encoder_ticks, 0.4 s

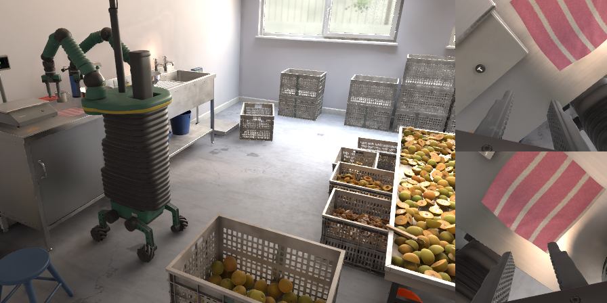R joints -11 35 11 92 -8 54 -27, 512 -40 1049, -1 0 -100, 79 -62 0, 46. L joints 5 32 15 94 -10 56 -38, 525 149 1068, -1 0 -100, -78 -63 0, 46. Torso joints 734. Base. Camera -1627 1630 1663, 43 -81 -39, -88 -48 1
1920,2452,2173,3090,1960,2661,1740,46,2107,2414,2221,3115,1936,2680,1618,46,734,0,0,2048

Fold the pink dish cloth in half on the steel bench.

1970,2538,2211,2981,1918,2687,1531,39,2066,2520,2258,2995,1882,2701,1494,39,734,0,0,2048
